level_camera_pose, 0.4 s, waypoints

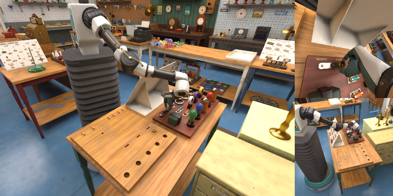R 142 568 819, 0 100 0, -36 0 93, 10, tips 15 30 124, 16 63 125, 7 45 70, -10 42 62, -22 41 56. Base. Camera 597, 1 51 86, 100 -1 0
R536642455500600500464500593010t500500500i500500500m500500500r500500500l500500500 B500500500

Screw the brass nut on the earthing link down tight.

R535642455500600500464500593016t495496500i504505500l501500499
